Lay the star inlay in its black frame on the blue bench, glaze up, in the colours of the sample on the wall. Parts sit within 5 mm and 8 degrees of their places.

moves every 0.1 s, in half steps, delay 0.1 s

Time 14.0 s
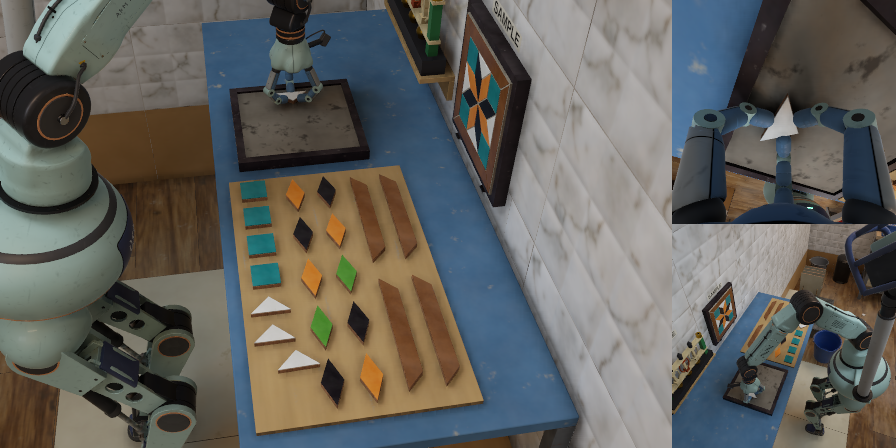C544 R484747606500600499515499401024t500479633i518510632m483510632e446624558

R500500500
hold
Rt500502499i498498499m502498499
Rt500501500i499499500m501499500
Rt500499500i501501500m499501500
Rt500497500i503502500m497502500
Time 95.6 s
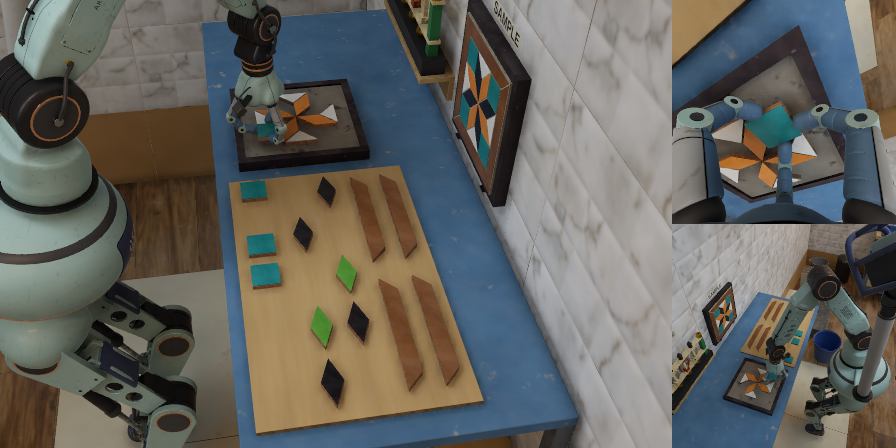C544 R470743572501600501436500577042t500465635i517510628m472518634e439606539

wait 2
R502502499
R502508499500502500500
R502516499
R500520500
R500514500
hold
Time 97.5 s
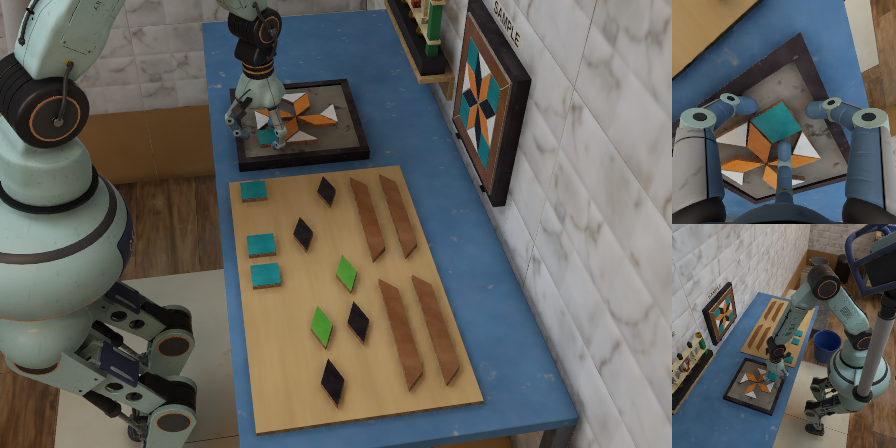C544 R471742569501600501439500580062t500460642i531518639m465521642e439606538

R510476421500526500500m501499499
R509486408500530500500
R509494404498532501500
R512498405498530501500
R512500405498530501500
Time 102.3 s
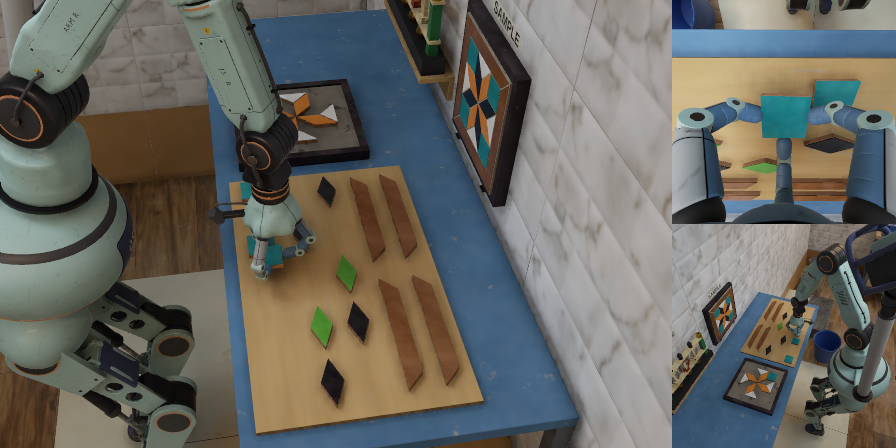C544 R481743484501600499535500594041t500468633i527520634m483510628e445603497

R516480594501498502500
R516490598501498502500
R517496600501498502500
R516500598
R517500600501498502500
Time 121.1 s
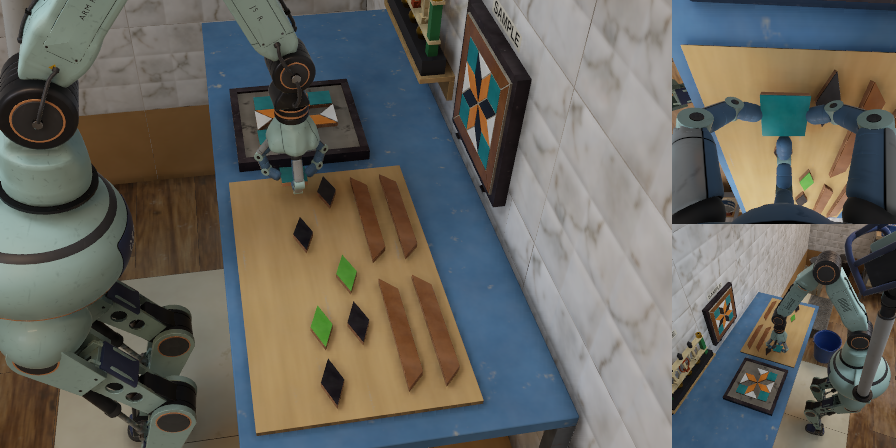C544 R489739530501600499595499468042t500467634i527519634m482510629e444603519

R535500596501496502500
R535500596502496499500
R536500594
R533504586502498499500
R530510581
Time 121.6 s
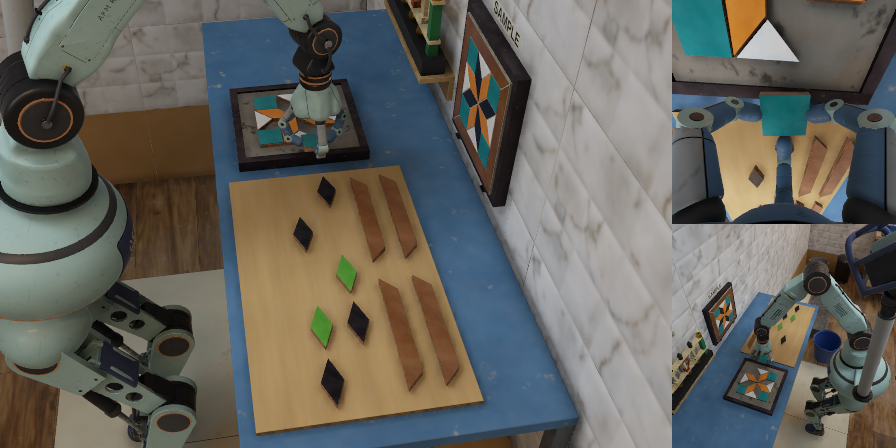C544 R499739556501600499596499471043t500466634i528518634m482510629e449610531

R524514568502498499500
R519516551
R513514534
R507510516
hold
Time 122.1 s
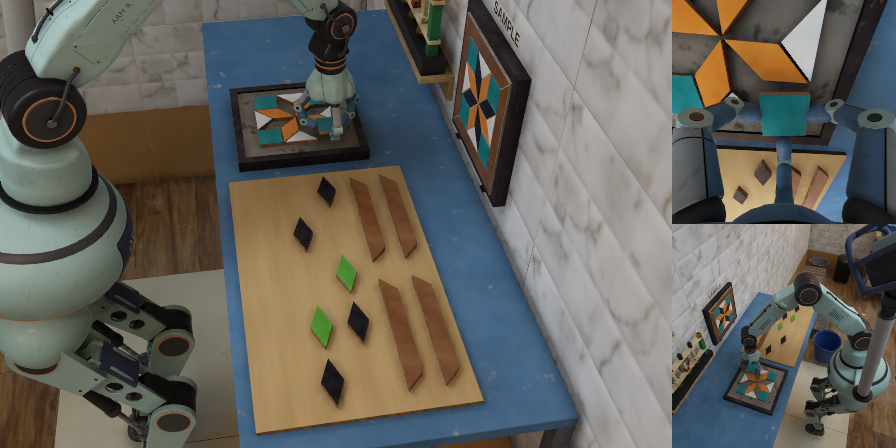C544 R505742573500600499596499472043t500466634i528518634m482510629e453618540

R501500502
hold
R500500500
R500500500500498500500
hold
hold
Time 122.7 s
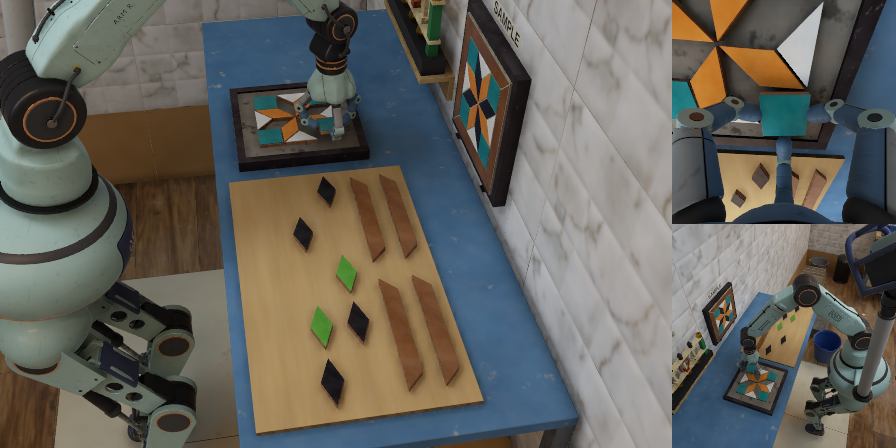C544 R505743574501600500596499472043t500466634i528518634m482510629e454619540

R497504497500508500500
R497508497500512500500
R497514497500508500500
R499518498500504500500
R500514500
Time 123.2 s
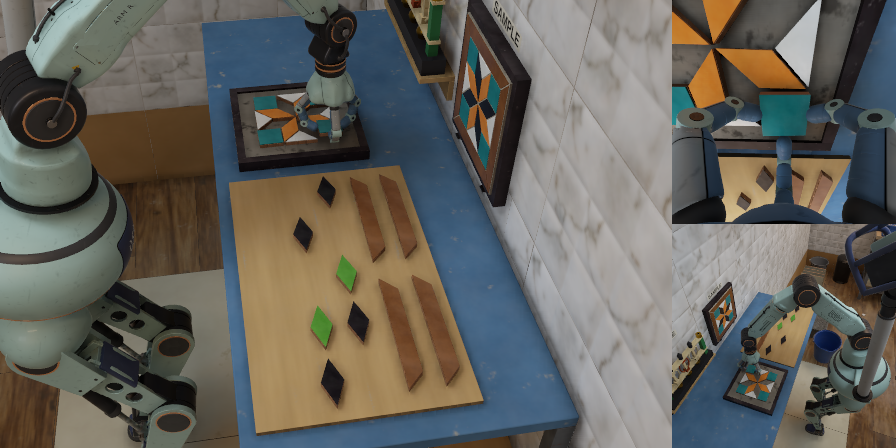C544 R504745573501600500595499467043t500466634i528518634m482510629e454619540

hold
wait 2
R500498500t500505498i496494498
Rt500501500i499500500
R500496500t500498503i502501503m498501500
R500494500t500495505i504502505m496502500
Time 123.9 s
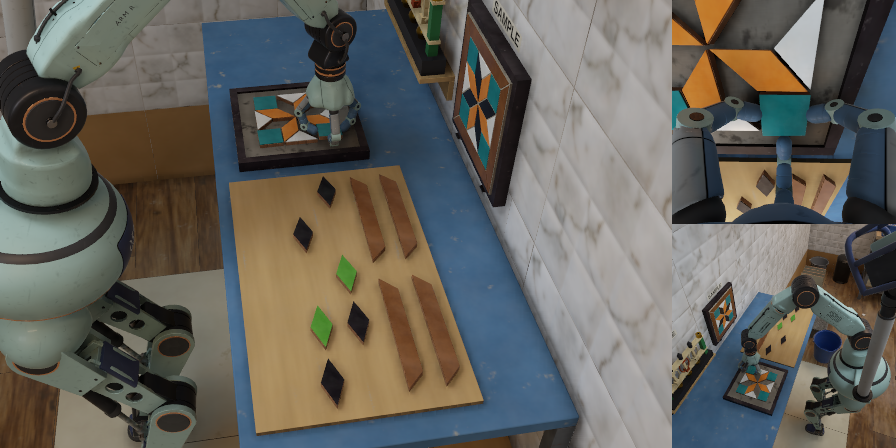C544 R505746573501600500594499467043t500466634i528519634m482510629e455620541

R500490500t500492508i507503509m488507510
R501486497t500495505i505501506m488507511
R510478484498496501500t500499502i501499502m489506510
R522474466499490503500t500502499
R534472445499486503500t500501500m496502502
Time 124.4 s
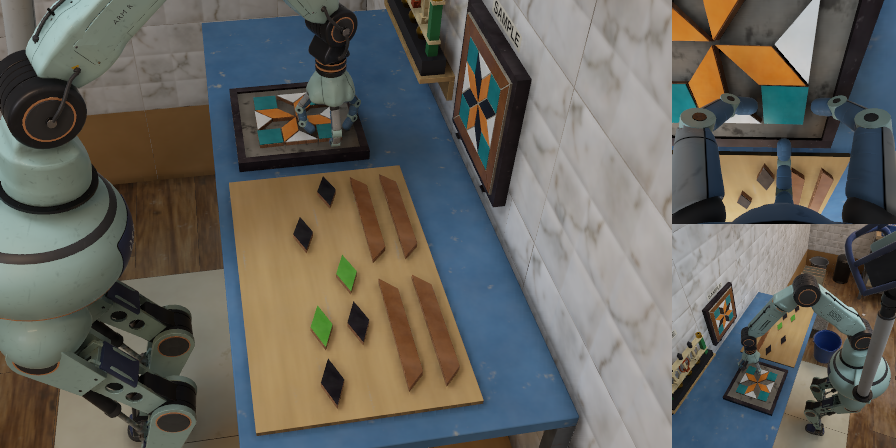C544 R505743572501600499595499468062t500459642i535521642m470517639e454619539

R544474427500482504500t500501499
R551484418500478504500i500499500
R555496413500476504500
R553502414499478503500
R553500414499478503500
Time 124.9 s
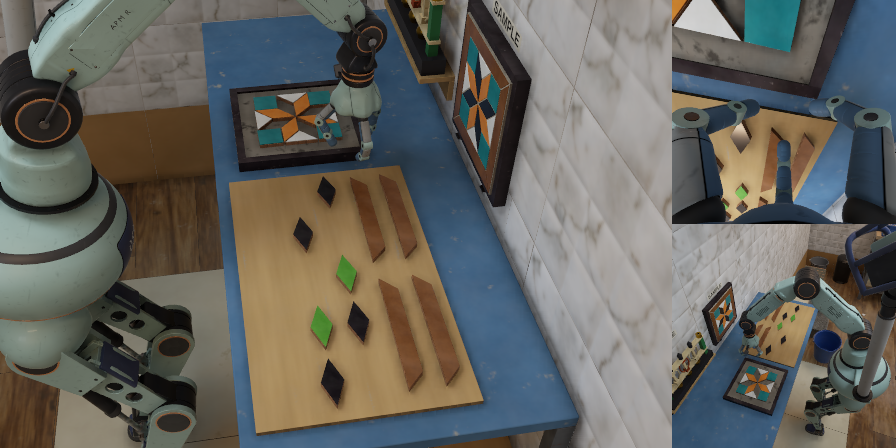C544 R517738552497600499599503485062t500461641i534520641m467519641e458618529

R553500412500478504500
R552504415500478504500
R551510418501478502500
R546518427501480502500
R538522439499484503500
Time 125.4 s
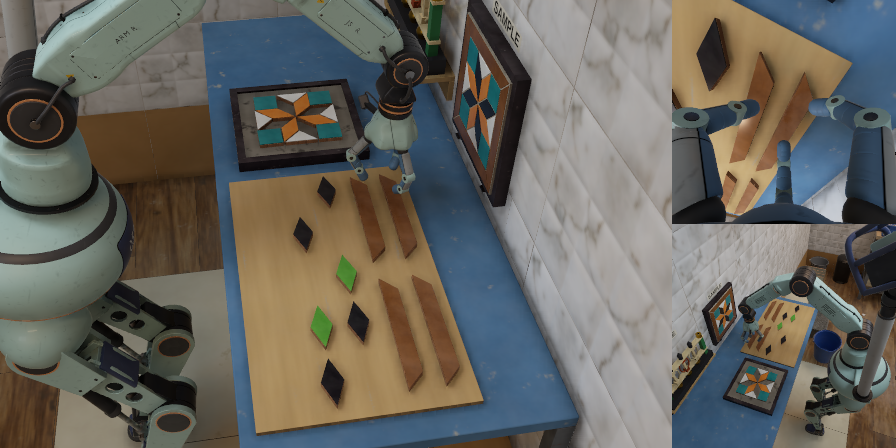C544 R531739529494600499600506506061t500462641i534520641m466519641e466625519

R530520454499488503500
R520514471500492500500
R510510482
R504504494
hold
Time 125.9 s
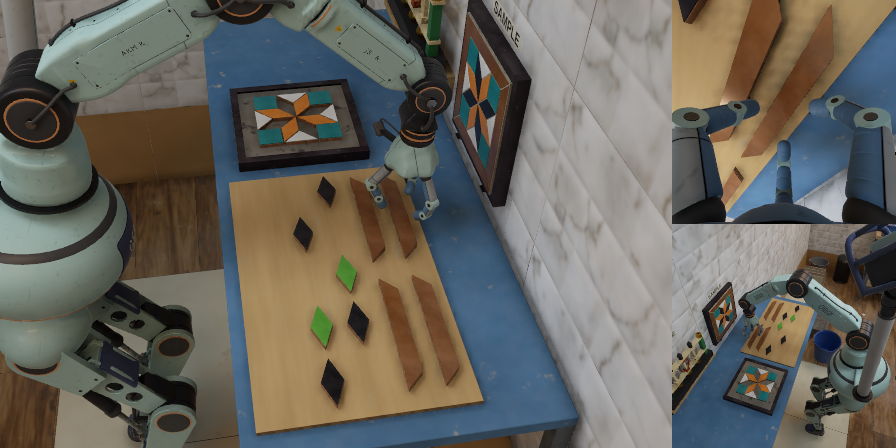C544 R538743518492600498598508516061t500462641i534520641m466519641e471632514

hold
hold
hold
R500508500t500504496i496498494m504498494
R500516500t500505494
R502520499t500504495i496498494m504498494
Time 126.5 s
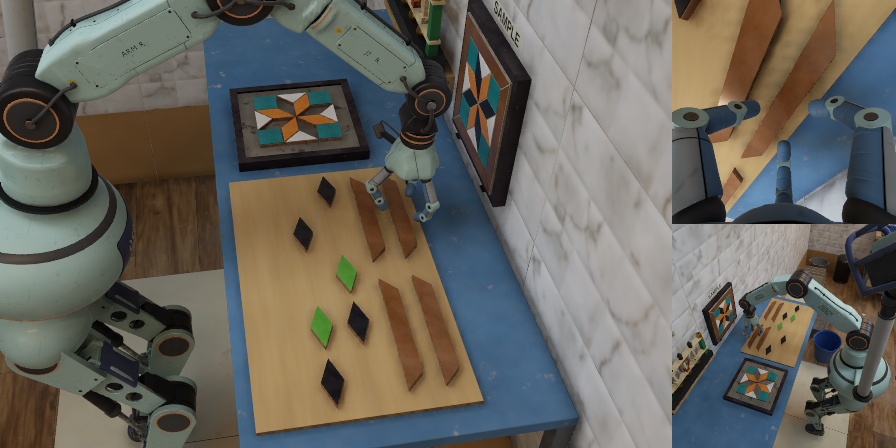C544 R538744518492600498598508516057t500464639i532518638m469518638e471633514

R502520499i497498496m503498496
R500520500
R498518501t500501499
Rt500500502i498499499m503499499
R500504500t500502501i494497497m506497497
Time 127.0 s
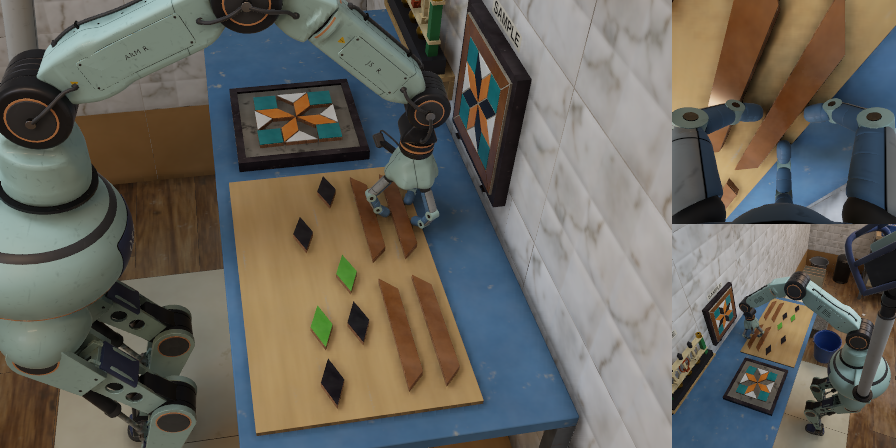C544 R538749518492600498598508516049t500467635i528516633m472516633e473636514

Rt500501499i499500500m500501500
Ri501501500m498501500
Rt500505497i496498501m503498501
Rt500511498i490494500m509494501
Ri490494500
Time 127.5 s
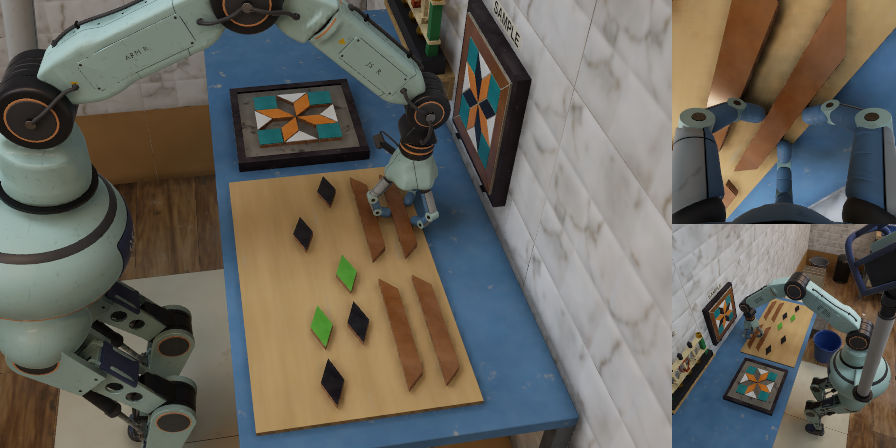C544 R538750517492600498598508516042t500470633i524514632m475515632e473636514

Rt500501499i491494500m510494500
Rt500502498i500498498m500498498
Rt500505497i498497496m502497496
Rt500507496i498497495m502497495
Rt500509497i496495497m504496497
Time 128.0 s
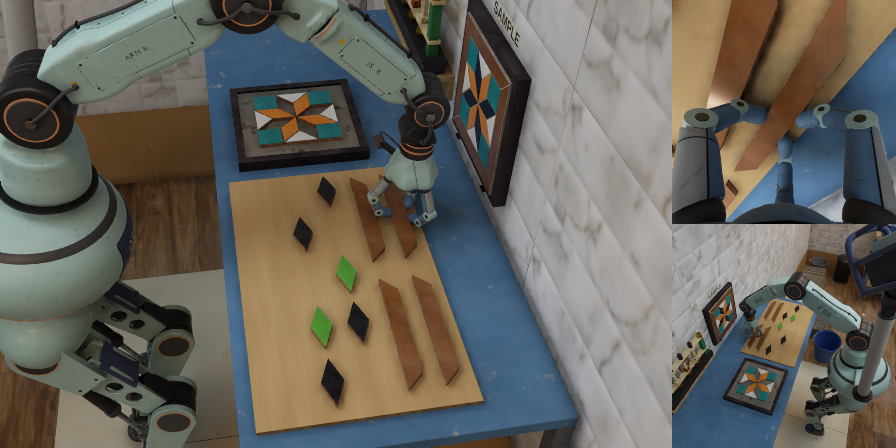C544 R538750517492600498598508516032t500472633i518513632m482513632e473636514

hold
hold
R500490500
R498480501
R486472513
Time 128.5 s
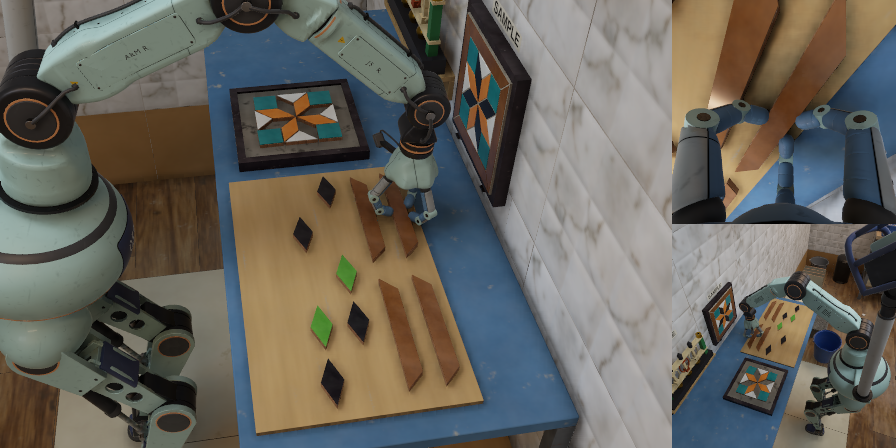C544 R538748518493600498598508516031t500473633i517513632m483513632e473636514

R469470529499498498500
R451466546500498496500
R434468558502500495500
R427474566502500495500
R422482570502500495500
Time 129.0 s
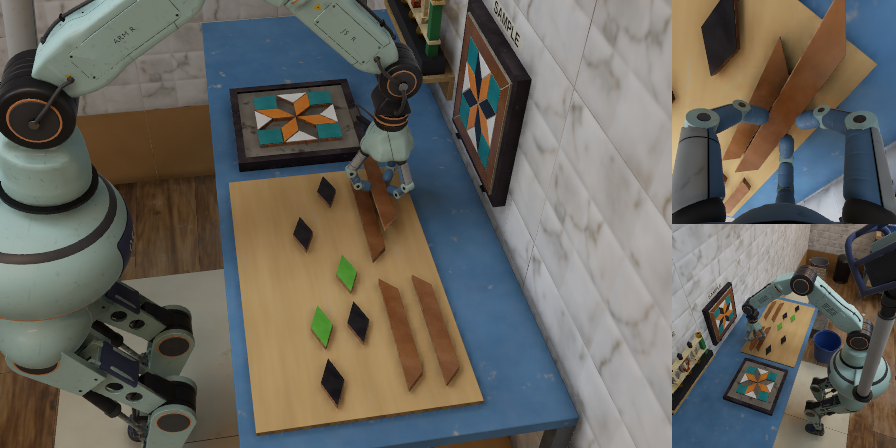C544 R526741528496600499599504517031t500473633i517513632m483513632e465624518

R420490571
R421496569501500497500
R423498568502500495500
R422498570502500495500
R422498570502500495500
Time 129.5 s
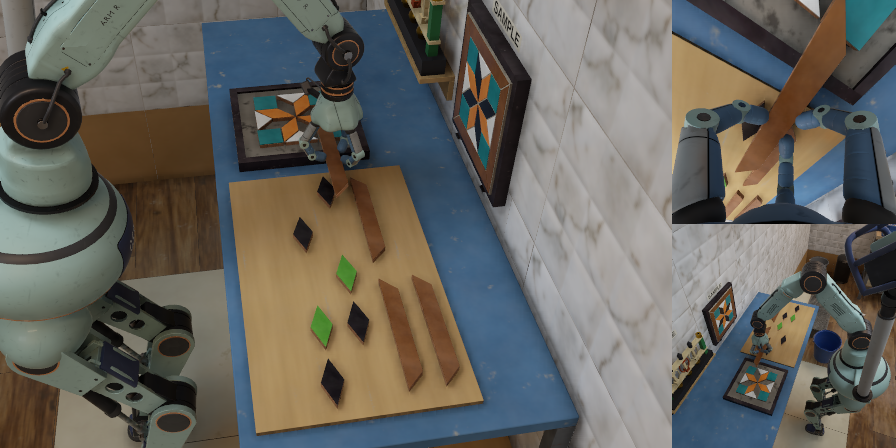C544 R505739548501600500599499517030t500473633i517513632m483513632e453612526

R422500570502500495500
R422500570502500495500
R420498571502500495500
R421500569502500495500
R422500570502500495500
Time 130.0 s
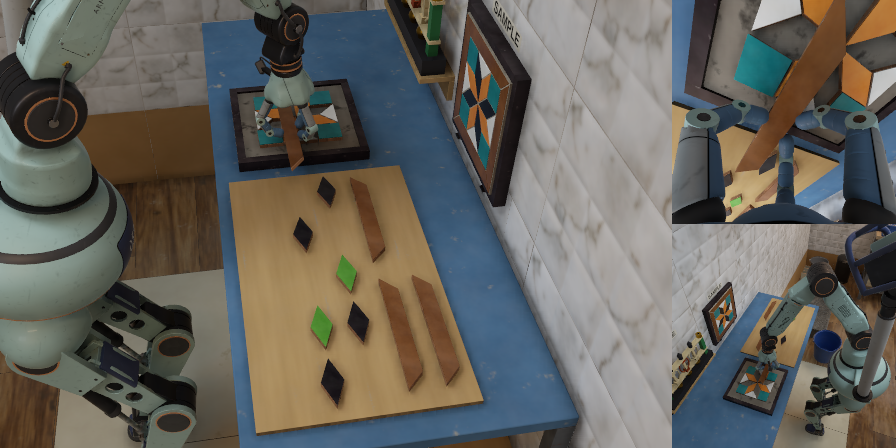C544 R484739567507600501598493517030t500473633i517513632m483513632e442606534

R427500566503500497500
R434500558503500497500
R447506548501500497500
R457514537501500497500i496494496m502494497
R473514523
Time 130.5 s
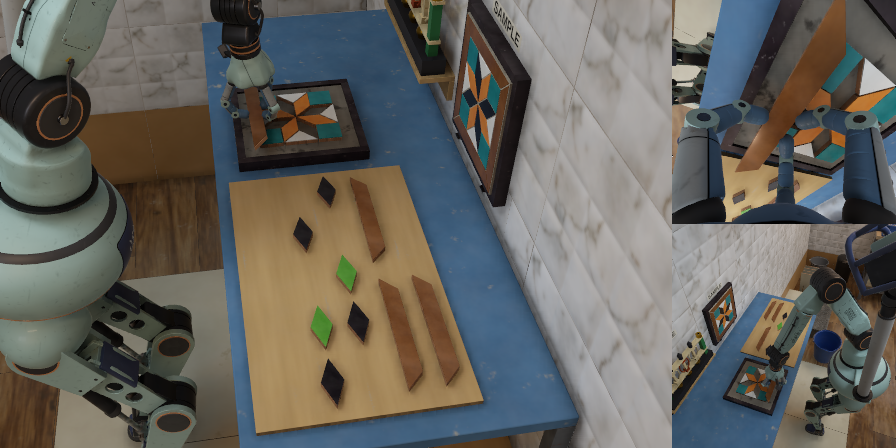C544 R467740583512599502598488517030t500473633i517513632m483513632e434604543

R484510514
hold
R498502501
hold
R500500500
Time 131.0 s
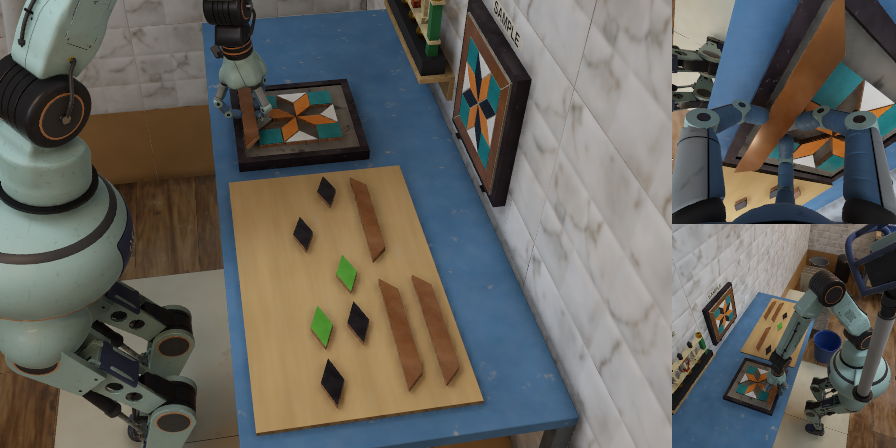C544 R464742586512599503598487517030t500473634i516513631m483513632e433606546

hold
Rt500508496i498494498m502494498
hold
hold
R499502498503502497500
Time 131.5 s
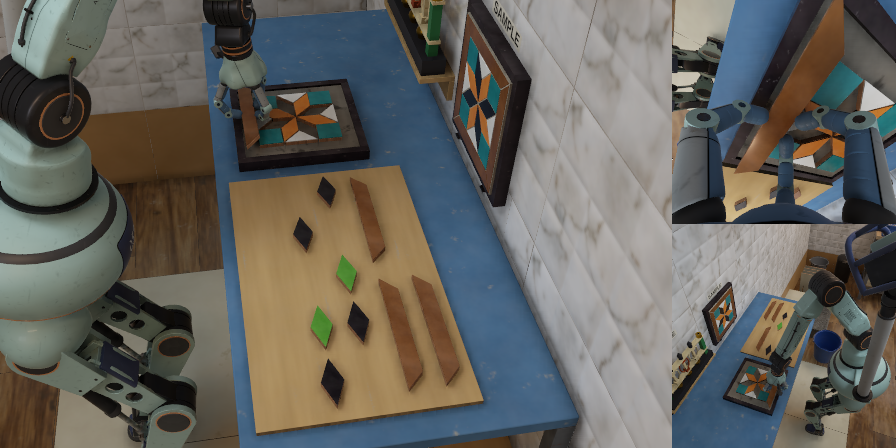C544 R464742586512599503598488517030t500473634i516513631m483513632e433606546

R498508496506502495500
R499514498
R499518498
R498512501
R496504500
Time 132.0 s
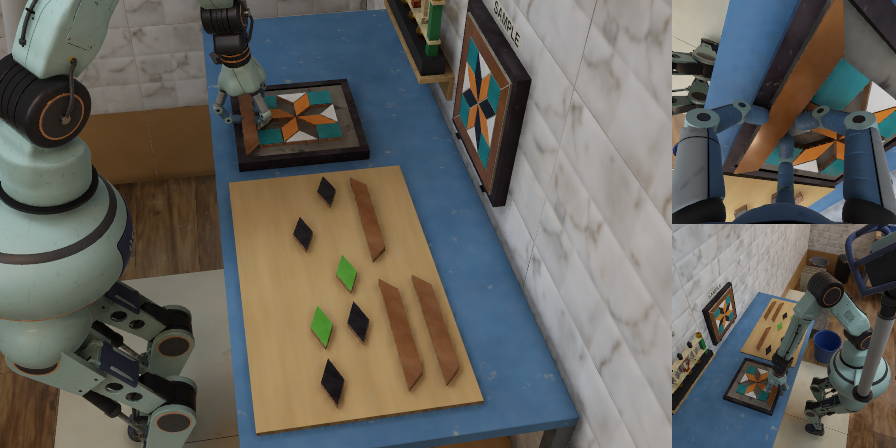C544 R464745586514599505598485515030t500473633i516513632m483513632e434607547

hold
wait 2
Rt500506497i499496498m502496498
Rt500502499i500499499m500498499
Rt500499500i501501500m499501500
Rt500497500i503502500m497502500
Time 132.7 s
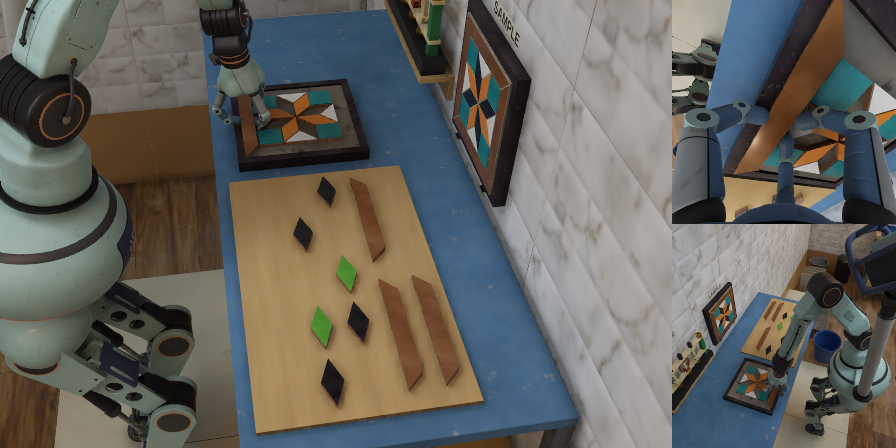C544 R463745586514599505598485515030t500473634i516513631m483513632e434607547

Rt500495500i505502500m495503500
Ri509503501m491503501
Rt500498499i508502501
Ri506501501m495500500
Rm497500500
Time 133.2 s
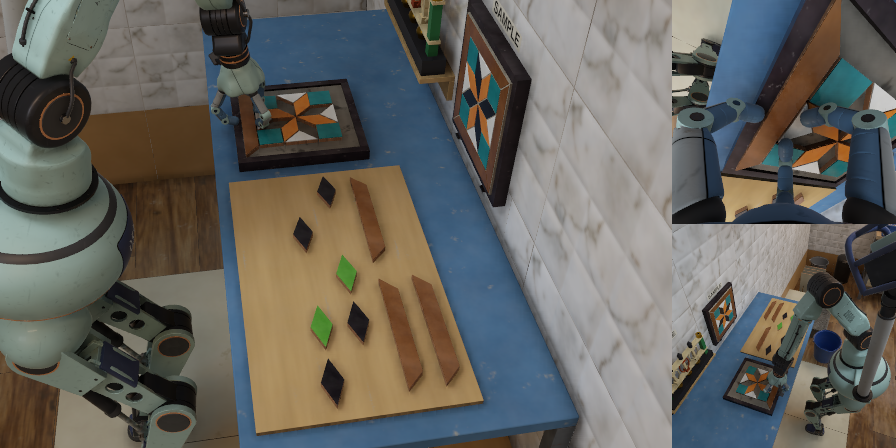C544 R463745586514599505598485515044t500468633i523516632m476516633e434607547

Ri502500500
R500498500m499500500
R500490500i501500500
R502482499
R511478486
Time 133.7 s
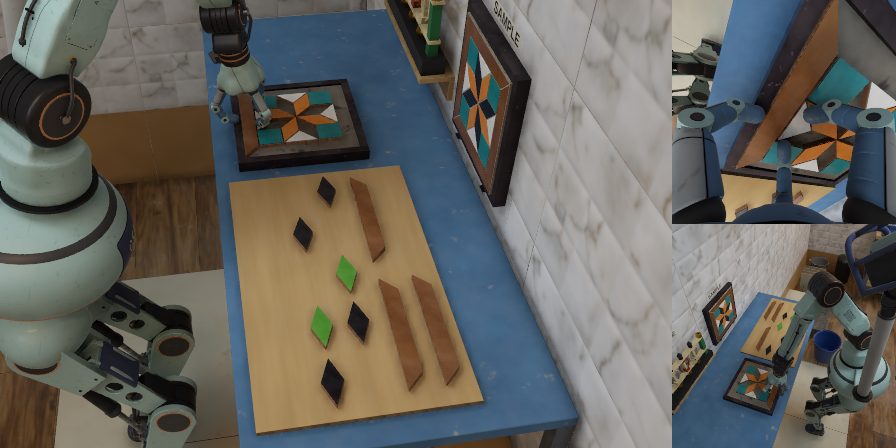C544 R464744586515599505598485515047t500468633i527516632m473516632e434606547

R526478471499500503500
R542486452498500505500
R552496441498500505500
R562500433498500505500
R564500429498500505500
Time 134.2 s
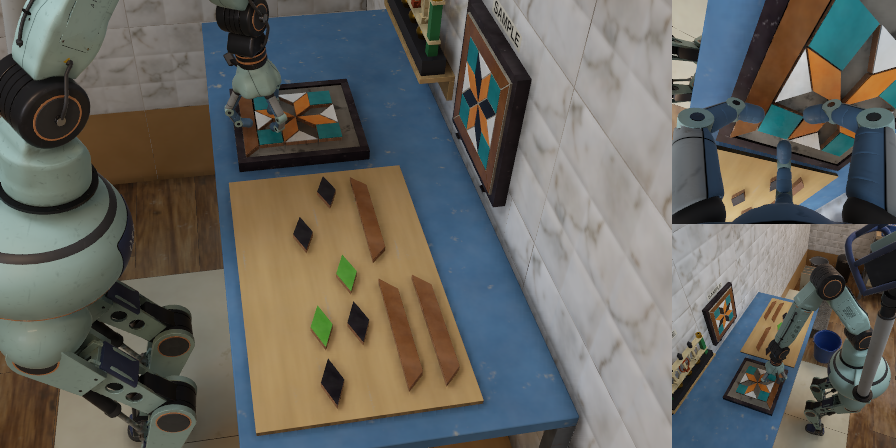C544 R473740574511599504598488516047t500468633i527516632m473516632e436604539

R564500427496500506500
R564500427496500506500
R564500427496500506500
R564500427498500505500
R564500427499500507500
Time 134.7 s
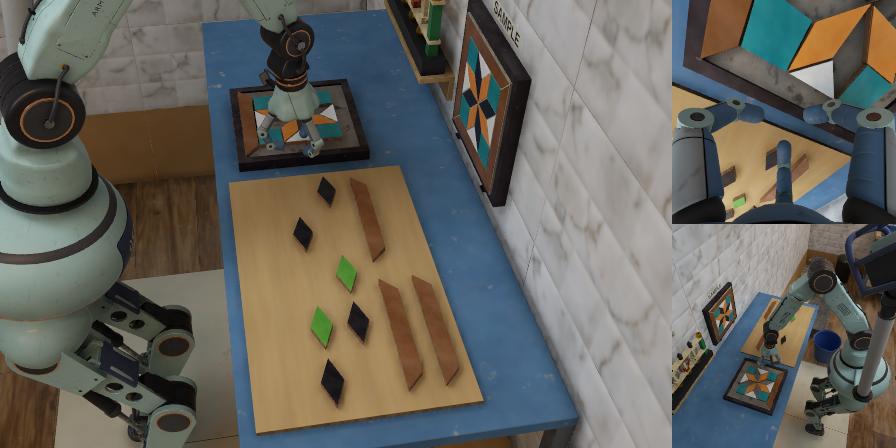C544 R490740554505600502599495516047t500468633i527516632m473516632e444606530

R564500429496498506500
R564502429496498506500
R564502429496500506500
R564500427496500506500
R562502428498500505500
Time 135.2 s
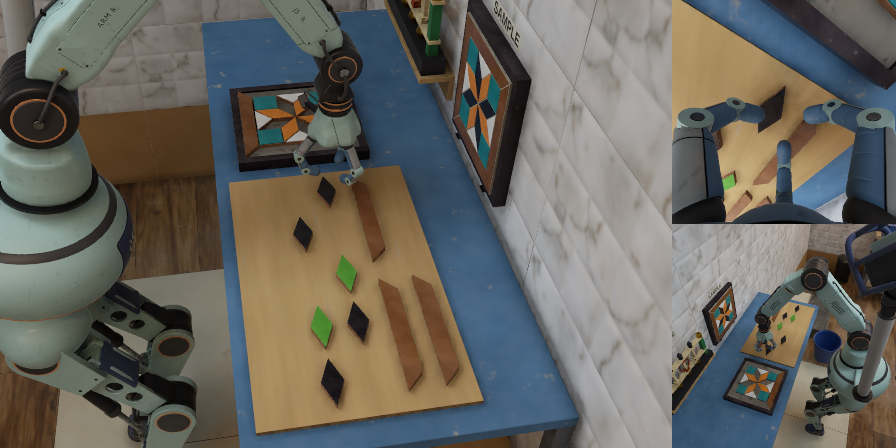C544 R507740534498600500599502516047t500468633i527516632m473516632e453611522

R559512432498500505500
R554520440497500503500
R547522448497500503500
R535518460497500503500
R520514476
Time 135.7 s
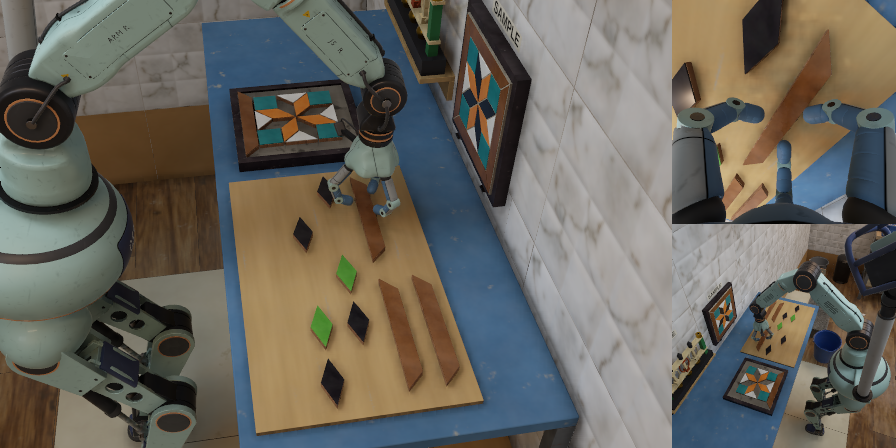C544 R522744518493600499598507516047t500468633i527516632m473516632e463621514

R512510488
hold
hold
R500500500
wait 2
R500514500
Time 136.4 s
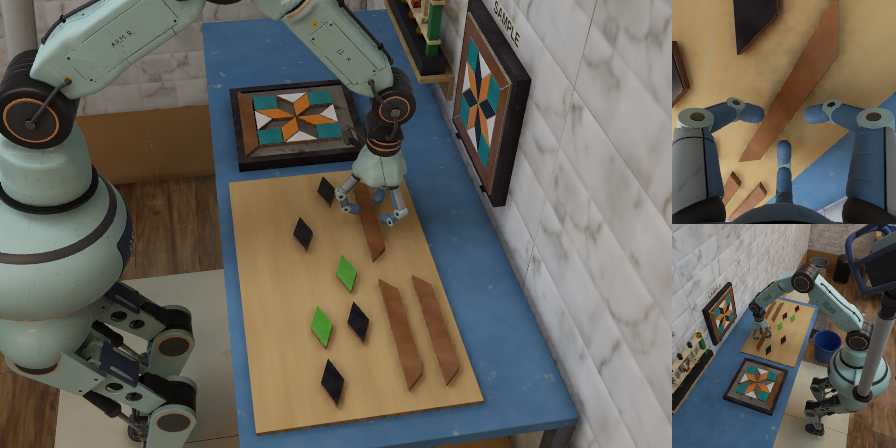C544 R524746515493600498598508516047t500468633i527516632m473516632e466624513

R500526500
R500520500
R500508500
hold
hold
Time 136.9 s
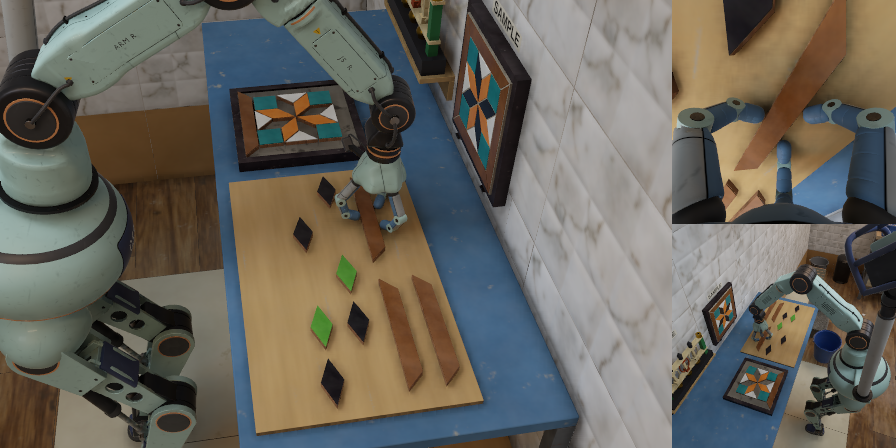C544 R524750515492600498598508516047t500468633i527516632m473516632e467626513

Rt500505500i495497500m505497500
Rt500511500i490494500m510494500
Ri490494500m510494500
Rt500500499i490494500m510494500
Rt500502498i500498498m501498498
Rt500504497i498497496m502497496
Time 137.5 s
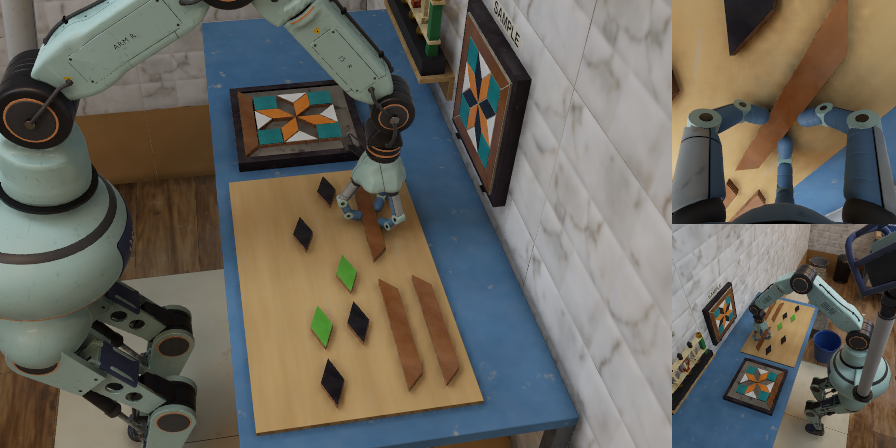C544 R524749515493600498598508516033t500473634i519513634m480513634e467626513

Rt500507497i498497496m502497496
hold
Rt500508497i496495497m504495497
hold
hold
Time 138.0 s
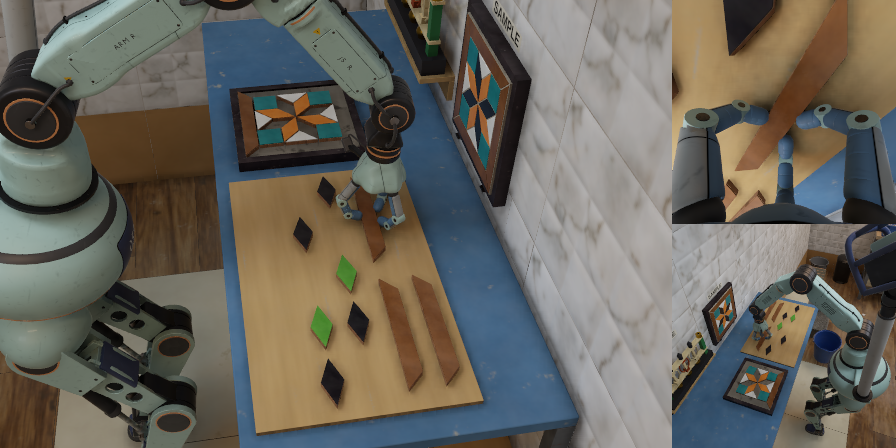C544 R524750515493600498598508516032t500473633i518513632m482513632e467626513

R500490500
R499480503
R493472514498506501500t500506498i499496499m501496499
R487470530498514501500
R480468548497522499500
